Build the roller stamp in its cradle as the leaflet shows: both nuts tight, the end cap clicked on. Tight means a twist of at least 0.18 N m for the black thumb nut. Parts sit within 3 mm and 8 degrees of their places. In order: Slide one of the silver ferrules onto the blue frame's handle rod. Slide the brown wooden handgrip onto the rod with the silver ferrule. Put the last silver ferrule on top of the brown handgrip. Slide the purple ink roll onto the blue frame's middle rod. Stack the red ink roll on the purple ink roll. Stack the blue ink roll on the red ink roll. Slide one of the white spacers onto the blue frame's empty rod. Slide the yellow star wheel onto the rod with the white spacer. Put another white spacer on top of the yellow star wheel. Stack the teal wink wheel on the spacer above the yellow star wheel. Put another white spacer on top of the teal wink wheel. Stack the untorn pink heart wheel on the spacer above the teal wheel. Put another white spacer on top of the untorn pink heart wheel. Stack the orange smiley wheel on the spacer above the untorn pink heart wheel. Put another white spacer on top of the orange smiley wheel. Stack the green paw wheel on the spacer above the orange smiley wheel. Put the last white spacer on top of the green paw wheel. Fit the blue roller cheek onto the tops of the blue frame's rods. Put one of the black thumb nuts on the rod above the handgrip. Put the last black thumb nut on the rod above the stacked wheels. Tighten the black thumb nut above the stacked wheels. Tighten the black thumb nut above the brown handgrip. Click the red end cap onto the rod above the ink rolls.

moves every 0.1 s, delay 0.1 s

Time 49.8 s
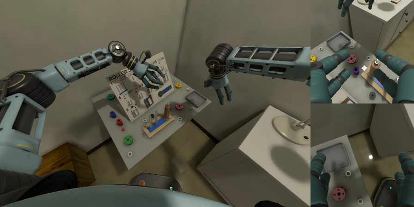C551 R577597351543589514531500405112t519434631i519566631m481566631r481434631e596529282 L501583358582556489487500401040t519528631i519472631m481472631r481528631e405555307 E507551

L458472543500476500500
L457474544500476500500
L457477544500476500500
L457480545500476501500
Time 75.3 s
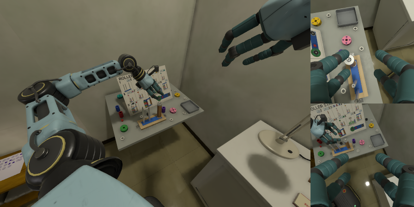C542 R547520321490575565599500515042t519471631i519529631m481529631r481472631e589512226 L502586375557581513524499403040t519528631i519472631m481471631r481529631e408555326 E540541

L534528548498502516500
L533532545499502515500
L530537541499502515500
L526545535499501514500
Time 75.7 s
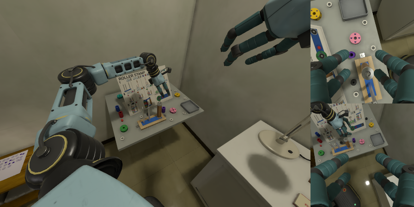C542 R547520320490575565599500515042t519471631i519529631m481529631r481472631e589512226 L513596392541591508521499402040t519528631i519472631m481471631r481529631e431549339 E540541

L520552528499499513500
L512558517499496512500
L503559508499494511500
L496552499500493509500
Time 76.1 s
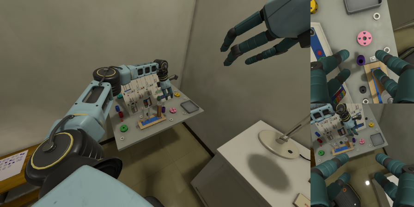C542 R547520320490576565599500515042t519471631i519529631m481529631r481472631e588512226 L520614402526597504521499402040t519528631i519472631m481471631r481529631e453553344 E540541

L493541495500493506500
L494525495
L497512496
hold
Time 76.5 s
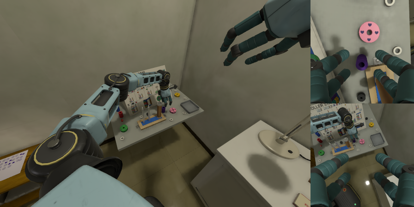C542 R547520320490576565599500515042t519471631i519529631m481529631r481472631e588512226 L519629402517598505528500404040t519528631i519472631m481471631r481529631e458559344 E540541

hold
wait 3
L499498499
hold
hold
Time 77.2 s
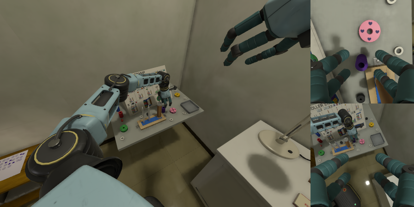C542 R547520320490576565599500515042t519471631i519529631m481529631r481472631e588512226 L518630402517598505529500404040t519528631i519472631m481471631r481529631e458559344 E540541

hold
L500511498
L500522498
L500529498500500501500
L500526499
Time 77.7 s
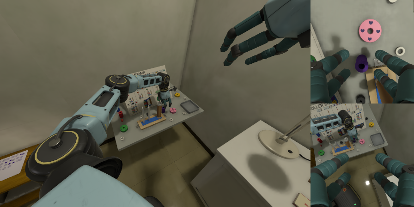C542 R547520320490576565599500515042t519471631i519529631m481529631r481472631e589512226 L518634402517598505529500404040t519528631i519472631m481471631r481529631e459561344 E540541

L500517499
L500508498
hold
Lt500495500i500505500m500506500r500494500
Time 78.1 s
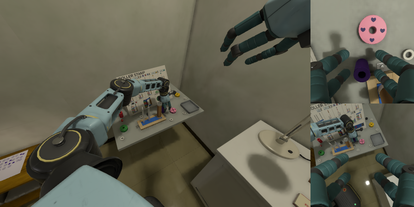C542 R547520320490576565599500515042t519471631i519529631m481529631r481472631e588512226 L518641402516599505529500404040t519528631i519472631m481471631r481529631e461564343 E540541

Lm500510500r500490500
Lt500495500i500505500m500505500r500495500
Lt500495500i500506500m500505500r500495500
Lt500495500i500505500m500503500r500497500
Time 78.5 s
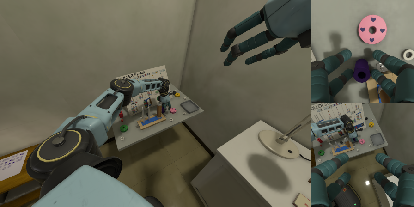C542 R547520320490576565599500515042t519471631i519529631m481529631r481472631e588512226 L518641402516599505529500404031t519523631i519476631m481478631r481522631e461565343 E540541

Lt500493498i500511497m500512497r500489497
Lt500486494i500523490m500524490r500476490
Lt500482491i500528485m500531484r500469484
L500498498t500504502i500494502m500501500r500499500
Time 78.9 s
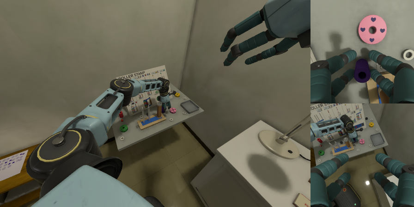C542 R547520320490576565599500515042t519471631i519529631m481529631r481472631e588512226 L518641402516599505529500404011t519515629i519487629m481481631r481519631e461565343 E540541

L500491498r500500501
L500483498m500499501
L500478498
L500479498r500498500
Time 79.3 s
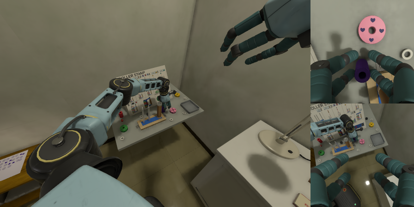C542 R547520320490576565599500515042t519471631i519529631m481529631r481472631e588512226 L518639402516599505529500404017t519517631i519484630m481480631r481520631e461563344 E540541

L499486498m500502500
L500492499r500497500
Lm500503500
Lr500496499
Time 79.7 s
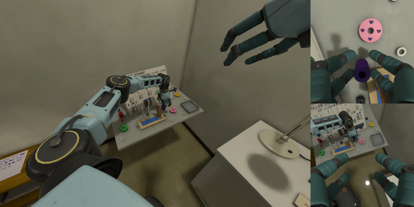C542 R547520320490576565599500515042t519471631i519529631m481529631r481472631e588512226 L518634402516599505529500404021t519518631i519481631m481480632r481520632e459561344 E540541

hold
L499497498m500504499e501496499
L499485498
L500469498m500505498r500496498
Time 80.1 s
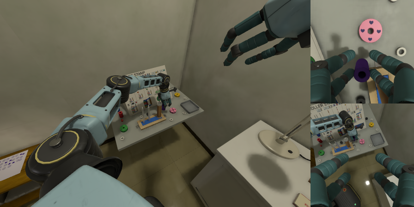C542 R547520320490576565599500515042t519471631i519529631m481529631r481472631e588512226 L518633402516599505529500404021t519518631i519481631m481480632r481520632e459561344 E540541

L500451498
L501440498m500505498
L500433498
L500432498m500505498r500495499
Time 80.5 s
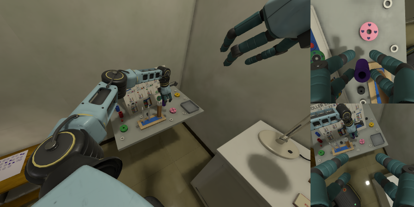C542 R547520320490576565599500515042t519471631i519529631m481529631r481472631e589512226 L518620402516599505529500404021t519519631i519481631m481480631r481520631e457554344 E540541

L500431498
L500431498r500494499
L500431498
L501431498m500505499
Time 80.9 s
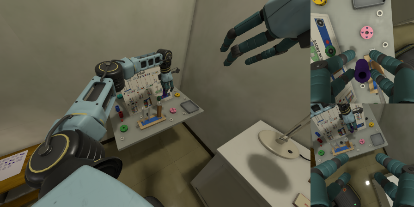C542 R547520320490576565599500515042t519471631i519529631m481529631r481472631e589512226 L519597402517598505529500404021t519519631i519481631m481481631r481520631e456546343 E540541

L501431498m500506499r500494498
L501433497
L501441497r500493498
L500453497
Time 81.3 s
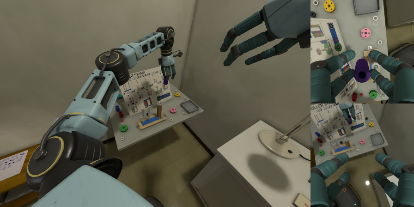C542 R547520320490576565599500515042t519471631i519529631m481529631r481472631e589512226 L519573402517598505529500404021t519519631i519481631m481480631r481519631e463537341 E540541

L500472497
L500486497m500507498
hold
L499499498
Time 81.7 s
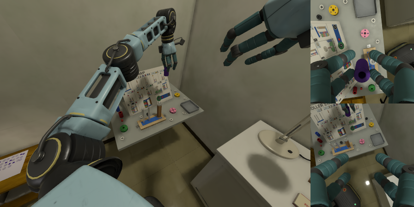C542 R547520320490576565599500515042t519471631i519529631m481529631r481472631e588512226 L519561402517599505529500404021t519519631i519481631m481480631r481519631e471532338 E540541

hold
Lm500508498r500493498
hold
L499500497
L495501498500498500500
L488503498500494501500m500508497
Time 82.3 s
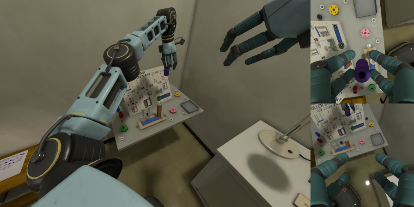C542 R547520320490576565599500515042t519471631i519529631m481529631r481472631e588512226 L519561402516599505529500404021t519519631i519481631m481481631r481519631e471532338 E540541

L479505498499490502500
L470508496499486502500r500492498
L463510492499483502500
L459513487499480501500
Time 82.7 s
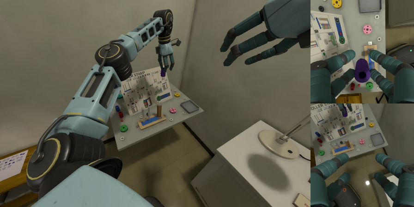C542 R547520320490575565599500515042t519471631i519529631m481529631r481472631e588512226 L513563402514599506538500408021t519519631i519481631m481481631r481519631e463533340 E540541

L457516482499479501500
L458517476500479500500r500492497
L462517472500480499500
L467515471501482498500r500491497
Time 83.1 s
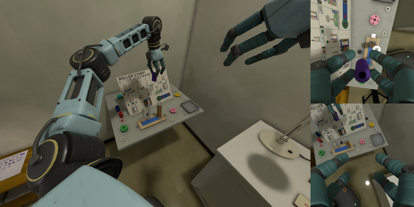C542 R547520320490576565599500515042t519471631i519529631m481529631r481472631e589512226 L499568398511599509559501419021t519519631i519481631m481481631r481519631e442536340 E540541

L474513472501485498500
L481510477500489498500
L489507484500493499500m500508498
L495503491
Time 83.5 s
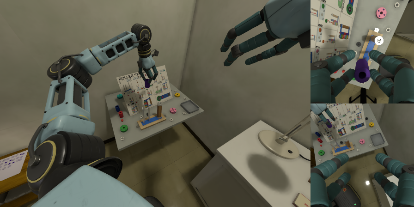C542 R547520320490576565599500515042t519471631i519529631m481529631r481472631e589512226 L489573389511598513573501432021t519519631i519481631m481481631r481519631e426542336 E540541

hold
hold
hold
hold
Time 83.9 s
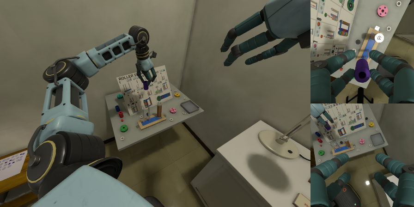C542 R547520321490576565599500515042t519471631i519529631m481529631r481472631e589512226 L487574387511598513575500434021t519519631i519481631m481481631r481519631e423544335 E540541

Lr500491497
L501500498
L502502497499501499500
L504505495498501499500
L505507493498502498500m500509497e501508502
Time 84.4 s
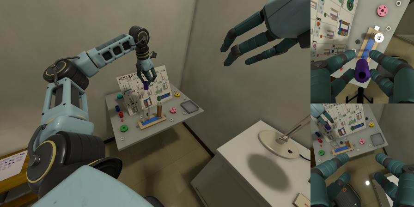C542 R547520320490576565599500515042t519471631i519529631m481529631r481472631e589512226 L488574387511599513575500434021t519519631i519481631m481481631r481519631e423544335 E540541

L506509491497502498500e500512502
L507510489497502497500e501514503
L507512488496502497500e500513502
L506513488496502496500e498515501
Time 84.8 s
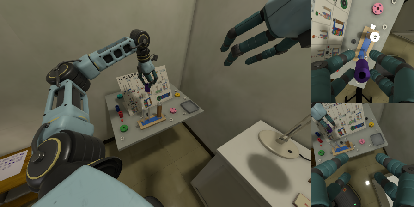C542 R547520320490576565599500515042t519471631i519529631m481529631r481472631e589512226 L490578385514599509574496433021t519519631i519481631m481481631r481519631e423547336 E540541

L505514487496502496500e496517500
L503514487496501495500e495520500
L500514486495500496500r500490497e494520498
Re499499500 L497513487495500496500e493519496
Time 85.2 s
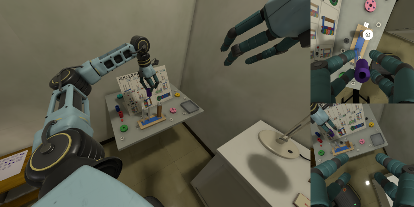C542 R547520320490576565599500515042t519471631i519529631m481529631r481472631e589512226 L492582381519598504572489431021t519519631i519481631m481481631r481519631e422552336 E540541

Re499498501 L494512487496500496500e491517495
L490510488497499497500r500490498e489515492
Re500502501 L488509489498498497500m500509497e488514491
L486506490499497498500e488512490
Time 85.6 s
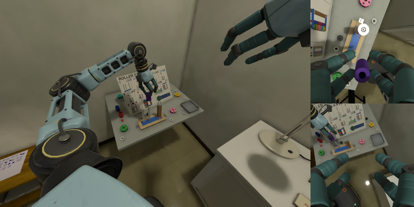C542 R547520320490575565599500515042t519471631i519529631m481529631r481472631e588511226 L490587376523597500571483432021t519519631i519481631m481481631r481519631e419558334 E540541

L485504490499497499500e488509490
Re500501501 L483502491500497501500m500510497e488506490
L483501491501497502500e489503490
Re501500501 L484499491502497503500r500491496e489501491
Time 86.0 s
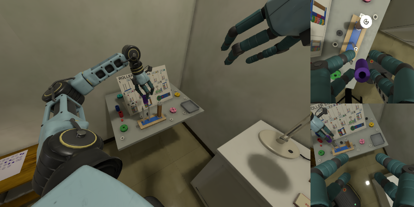C542 R547519320490576565599500515042t519471631i519529631m481529631r481472631e588511226 L485588374525597500574481435021t519519631i519481631m481481631r481519632e414561330 E540541

Re501500502 L485497491503498503500e490499491
L487496492503499503500e492497492
L489495491504500504500e494495494
L492495491504500504500e493494494
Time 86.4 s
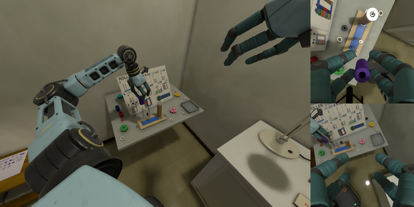C542 R547520321490576565599500515042t519471631i519529631m481529631r481472631e589512226 L480589371522598503576485436021t519519631i519481631m481481631r481519631e410561327 E540541

L494494491504501505500e495490496
L497494491503502504500e495489497
L499493491503502504500e498489499
L501495491503502504500e499491500
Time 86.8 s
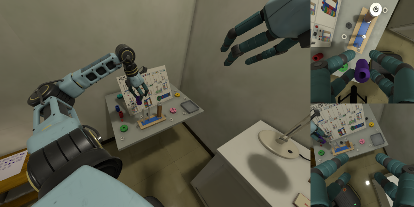C542 R547520321490576565599500515042t519471631i519529631m481529631r481472631e589512226 L477587369517598508576492435021t519519631i519481631m481481631r481519631e408559325 E540541

Re499500501 L502495492503502503500e500491500
L502496493503503503500
L502497494
L502497495502502502500
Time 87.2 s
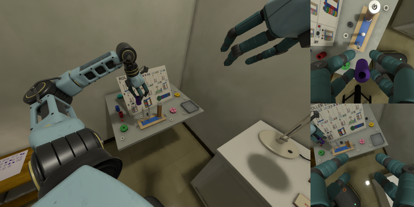C542 R547520321490576565599500515042t519471631i519529631m481529631r481472631e589512226 L478585367514598511574497433021t519519631i519481631m481481631r481519631e407556325 E540541

L502498496
L502499496501501501500
L501499497
hold
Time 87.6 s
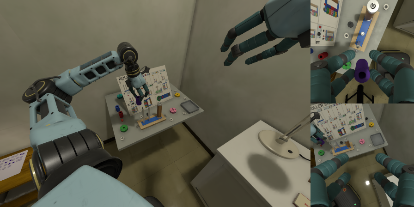C542 R547520321490576565599500515042t519471631i519529631m481529631r481472631e589512226 L478585366512598513573500432021t519519631i519481631m481481631r481519631e408555325 E540541

hold
L506505506
L514512514m500511497
L522520523
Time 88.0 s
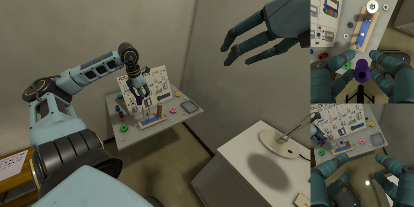C542 R547520321490576565599500515042t519471631i519529631m481529631r481472631e589512226 L480586367512598513573500432021t519519631i519481631m481481631r481519631e408555326 E540541

L527524528
L526523526r500490497
L521519521m500510497
L513511512
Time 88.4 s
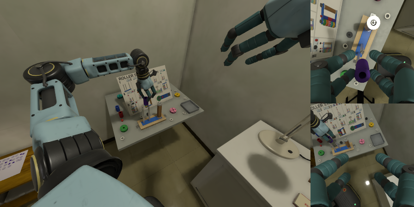C542 R547520321490576565599500515042t519471631i519529631m481529631r481472631e589512226 L488594376511599512573500432021t519519631i519481631m481482631r481519631e415542330 E540541

L506505505
Lr500490498
hold
hold
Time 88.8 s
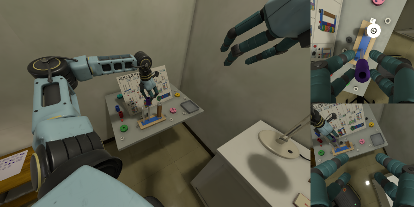C542 R547520320490576565599500515042t519471631i519529631m481529631r481472631e589512226 L490596378512599512573500432021t519519631i519481631m481482631r481519631e419539331 E540541

Lr500489497
L500500499
L499507499
L499515499
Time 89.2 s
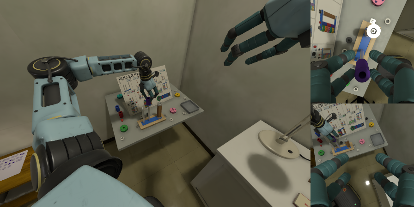C542 R547520321490576565599500515042t519471631i519529631m481529631r481472631e589512226 L490596378512598513573500432021t519519631i519481631m481482631r481519632e418539331 E540541

L499521499r500489496
L500523499
L500522498501500499500
L499519498503500497500m500510496
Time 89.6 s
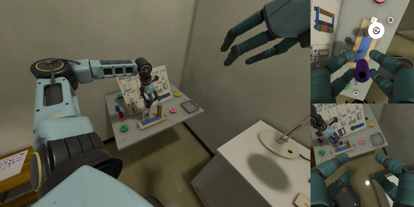C542 R547520321490576565599500515042t519471631i519529631m481529631r481472631e589512226 L490604379512598513573500432021t519519631i519481631m481481631r481518631e419541332 E540541

L498512497507500493500
L497505497511500490500
L497500496515500486500r500490496
L498498495517501485500
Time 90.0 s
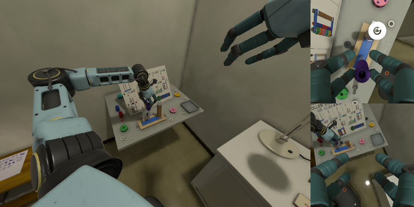C542 R547520321490576565599500515042t519471631i519529631m481529631r481472631e589512226 L490608378520596521573500432021t519519631i519481631m481481631r481518631e414547330 E540541

L498498495518500484500e472565468
L498498495518500483500
L497499495518500483500
L497499495518500483500
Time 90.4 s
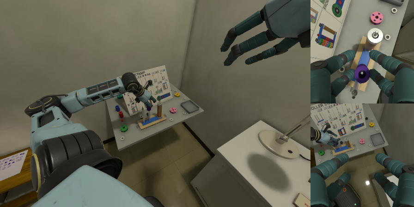C542 R547520321490576565599500515042t519471631i519529631m481529631r481472631e589512226 L490607378538584539573499431021t519519631i519481631m481482631r481518631e404569320 E540541

L496500495518500484500
L496500495518499484500m500509497
L496500495518499484500
L496500495518500483500
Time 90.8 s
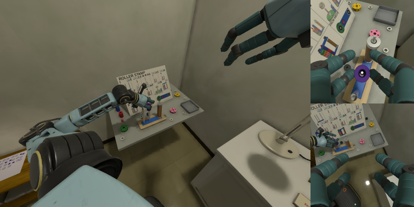C542 R548520321490576565599500515042t519471631i519529631m481529631r481472631e589512226 L489607377552565555573500431021t519519631i519481631m481482631r481518631e400586304 E540541

L496501495518500484500
L496503495517500485500
L497508496513500489500
L498516497508500493500
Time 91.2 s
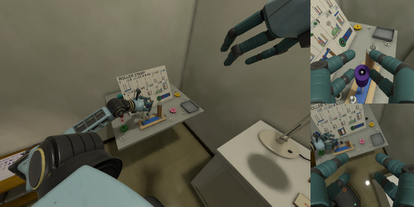C542 R547520321490576565599500515042t519471631i519529631m481529631r481472631e589512226 L488607376562541566573500431021t519519631i519481631m481481631r481518631e400595288 E540541

L499529498r500491497
L500541499500500500500m500509498
L500548499498500501500
L500549499497500502500m500510498
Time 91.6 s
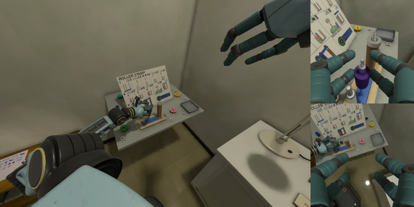C542 R547520321490576565599500515042t519471631i519529631m481529631r481472631e589512226 L488617376564536568573500432021t519519631i519481631m481481631r481519631e401599281 E540541

L500545499497500503500
L501539499t500506500i500494500m500504498r500497498
L501525499t500508500i500492500m500501497r500500498
L500512498499500501500m500500497r500501498
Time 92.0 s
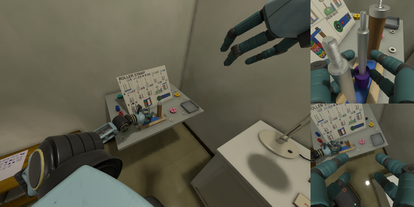C542 R547520321490576565599500515042t519471631i519529631m481529631r481472631e589512226 L488633376563540567573500431026t519521631i519479631m481480632r481519631e404601281 E540541

Lm500499498r500502499
Lm500498499r500502500
L500499499m500497500r500503500
Lm500496501r500504501
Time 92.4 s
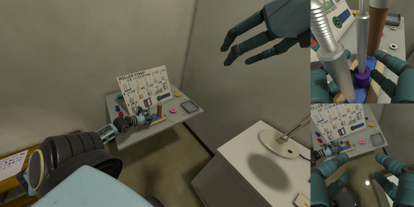C542 R547520321490576565599500515042t519471631i519529631m481529631r481472631e589512226 L488634376563541567573500432037t519526631i519474631m481478629r481522630e404602281 E540541

Lm500496501r500504501
Lm500497501
Lm500498501r500502501
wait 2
L500487499
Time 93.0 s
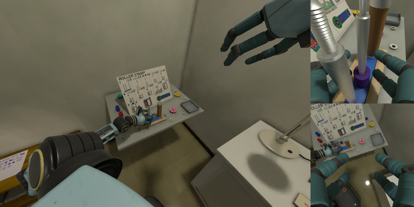C542 R547520321490576565599500515042t519471631i519529631m481529631r481472631e589512226 L488635376563541567573500432037t519526631i519473631m481474631r481526631e404602281 E540541

L500475499
L500462498
L500455498e492489506
L500451499e491488508
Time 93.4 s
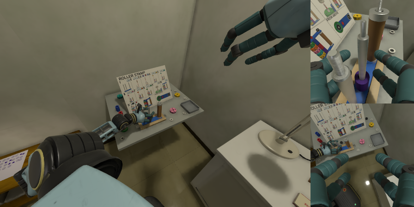C542 R547520321490576565599500515042t519471631i519529631m481529631r481472631e589512226 L488628376563541567573500432037t519526631i519473631m481474631r481527631e403601281 E540541

L500450499
L500450499
L499450500t500502500i500498500m500498500r500502500
L489451505500499500500
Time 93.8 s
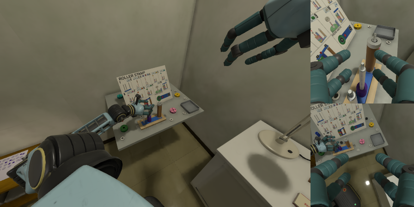C542 R547520321490576565599500515042t519471631i519529631m481529631r481472631e589512226 L487611376563541566573500431037t519526631i519473631m481474631r481527631e400597284 E540541

L477455511
L461470517500498500500
L449486521500497500500
L442502521500496500500e500504482
